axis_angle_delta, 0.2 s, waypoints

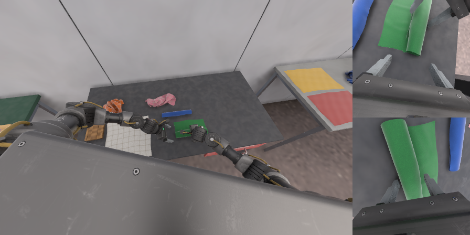R 464 -27 830, 41 15 -90, 84 31 44, 65. L 415 121 844, 22 -53 -82, -93 -38 0, 100. Base. Head 12 60. Camera 116 14 1622, 49 10 -87, 21 -98 0

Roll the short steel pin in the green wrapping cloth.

right position: 0.0 0.0 -0.2; rotation: 0.98 0.15 0.13 0.3; gripper: 5.9
left position: 0.0 0.0 0.0
base: 0.0 0.0 0.0
